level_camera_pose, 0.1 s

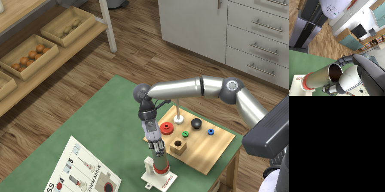R -89 1172 834, 1 100 -1, 19 -1 -98, 58, tips 12 4 105, 20 74 105, 5 75 106, -8 34 55. Base. Camera 1401, -9 73 67, 99 12 0
R478793458501600499519499402058t500500500i500500500m500500500r500500500 B500500500

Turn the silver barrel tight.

R478793458501600499524499403053t500505500i500495500m500495500r500500499
